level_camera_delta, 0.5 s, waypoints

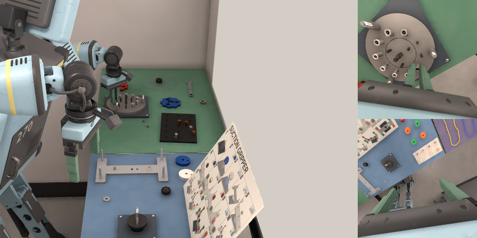R -192 657 931, 0 100 0, -23 0 -97, 110. L -241 1000 1897, 0 100 0, -70 0 -72, 11. Base. Camera 1047, 2 50 87, 100 -4 0

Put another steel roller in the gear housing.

R500500500 L500503500500500500515 B500500500
